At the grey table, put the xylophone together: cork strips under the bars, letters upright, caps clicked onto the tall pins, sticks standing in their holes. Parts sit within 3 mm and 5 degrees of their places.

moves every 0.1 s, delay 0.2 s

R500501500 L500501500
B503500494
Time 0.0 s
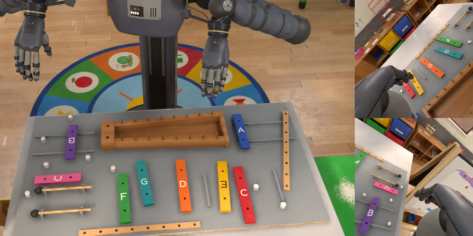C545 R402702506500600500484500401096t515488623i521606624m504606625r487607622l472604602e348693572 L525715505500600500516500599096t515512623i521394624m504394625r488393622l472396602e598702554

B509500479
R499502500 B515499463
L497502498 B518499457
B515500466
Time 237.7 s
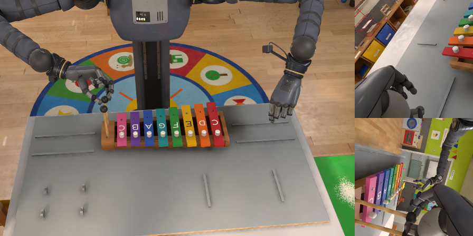C545 R444732503556547431581490558016t515532624i524563625m506563625r490540564l479539558e342703573 L579741496500600500548500588014t515473624i515432626m506457574r490460566l478461559e614688592

R497498506496500499500r500500497l500500498
R498499504r500500497l500500498
R499501502
R500501500499500500500r500501497l500501498
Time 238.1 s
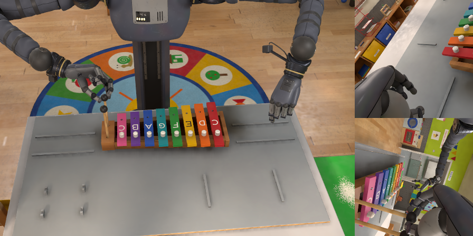C545 R444731504556543429581491559016t515532624i523563626m506563625r490540561l479540555e341702576 L579741496500600500548500588014t515473624i515432626m506457574r490460566l478461559e614688592

hold
hold
R499502501t500505499i500497499m500497499r499502499l500501499
R499503501501500499500t500503499i500498499m500498499r499501500l500501500
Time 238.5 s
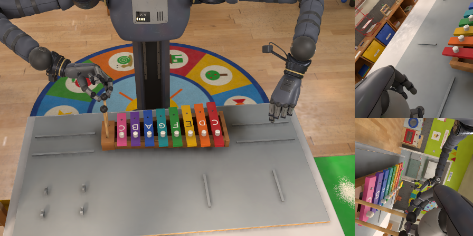C545 R444731505556542429581492559016t515532624i523563626m506563625r491541558l479541553e340702576 L579741496500600500548500588014t515473624i515432626m506457574r490460566l478461559e614688592

Rr499501502l500500501
R499502500l500499502
Rt500503500i500499500m500499500r500499503
Rt500502500l501499502
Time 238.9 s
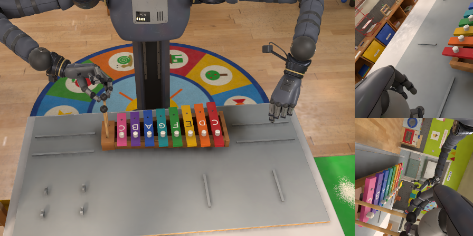C545 R443731505557542429580491559017t515531624i524563625m506563625r490542558l478541552e340702577 L579741496500600500548500588014t515473624i515432626m506457574r490460566l478461559e614688592

Rr500499502l501499502
Rr500500502
Rt500501500r500500502l500500502
R500502500r500500502
hold
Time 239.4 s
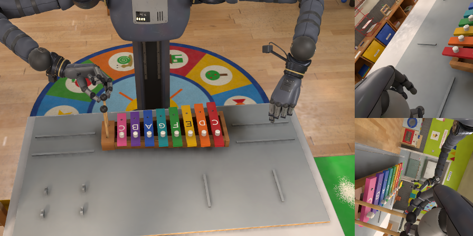C545 R443731505557542429580491559018t515531625i524563625m506564625r490541561l479540555e340702577 L579741496500600500548500588014t515473624i515432626m506457574r490460566l478461559e614688592

R500503500
R500503501
Rr500500501l501500501
R500502500t500502499
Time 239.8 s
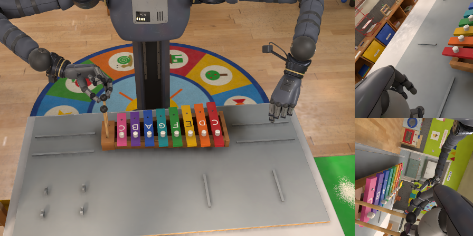C545 R443732505557542429580491559018t515530625i524563625m506563625r490541563l478540557e340702577 L579741496500600500548500588014t515473624i515432626m506457574r490460566l478461559e614688592

hold
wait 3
Rt500498500i500501500m500501500
hold
Rt500498500
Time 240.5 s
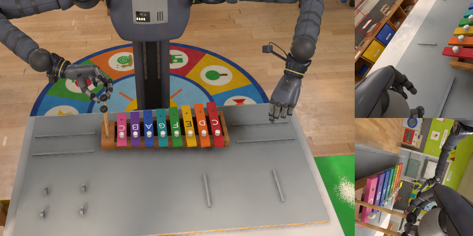C545 R443732505557542429580491559018t515530624i524563625m506563625r490541564l479540558e340702577 L579741496500600500548500588014t515473624i515432626m506457574r490460566l478461559e614688592

Rt500498500m500501500
Rt500498500i500501500
Rt500498500
Rt500498500
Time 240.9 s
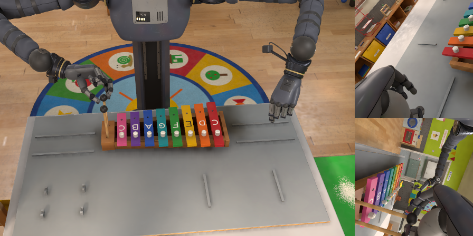C545 R443732505557542429580491559022t514527624i524564625m506565625r490541564l479540558e340702577 L579741496500600500548500588014t515473624i515432626m506457574r490460566l478461559e614688592

Rt500498500m500501500
Rt500498500i500501500
Rt500498500
Rt500498500
Rt500498500m500501500
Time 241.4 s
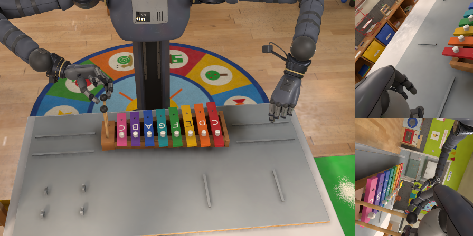C545 R443732505557542429580491559025t514525624i524564625m506565625r490541564l479540558e340702577 L579741496500600500548500588014t515473624i515432626m506457574r490460566l478461559e614688592

Rt500498500i500501500
Rt500498500
R501501501
Rm500501500
R501500502i500501500
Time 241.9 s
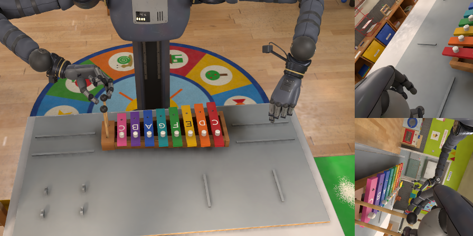C545 R443732505557542429580491559029t514522624i524566625m506567626r490541564l479540558e340702577 L579741496500600500548500588014t515473624i515432626m506457574r490460566l478461559e614688592

R499500503
R497498505
R495497508m500501500
R492495510i500501500
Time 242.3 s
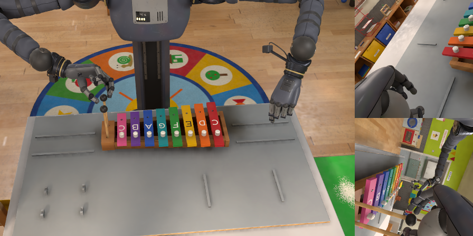C545 R444732505557542429580491559030t514521624i524566625m506568626r490541564l479540558e340702577 L579741496500600500548500588014t515473624i515432626m506457574r490460566l478461559e614688592

R491495510
R495497507
Rm500501500
Ri500501500
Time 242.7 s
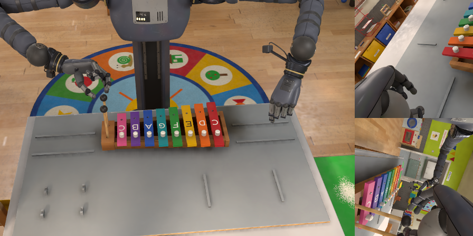C545 R441730509557542429581491559031t514521624i524567625m506568626r490541564l479540558e339697582 L579741496500600500548500588014t515473624i515432626m506457574r490460566l478461559e614688592

hold
R499500501t501498500i500506500m500505500r500500502l500500501
R496496505t501493500i500511500m500510500
R492491509
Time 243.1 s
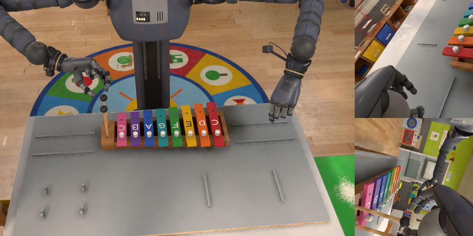C545 R440729510557542429580491559032t514521624i524568625m506569626r490541564l479540558e339696582 L579741496500600500548500588014t515473624i515432626m506457574r490460566l478461559e614688592

R485482513r500499501l500499501
R479475517e499473532
R477476517e500481536
R478481517e501494536
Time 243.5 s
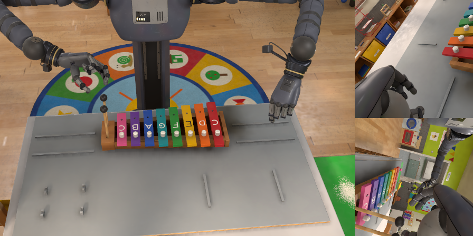C545 R437725513557542429580491559049t515515624i524579625m506579626r490541566l479540559e338690588 L579741495500600500548500588014t515473624i515432626m506457574r490460566l478461559e614688592

R479485515e502500533
R479486514e503503531
R481490514e504505527
R483495513e504506524
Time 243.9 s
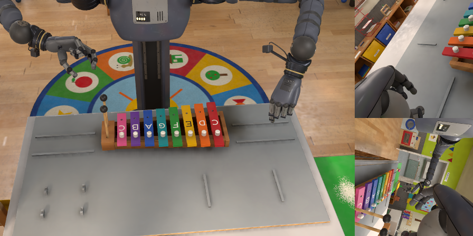C545 R427716520557542429581491559050t515514624i524579625m506579626r490540566l478539560e338686603 L579741496500600500548500588014t515473624i515432626m506457574r490460566l478461559e614688592

R488500509
hold
hold
hold
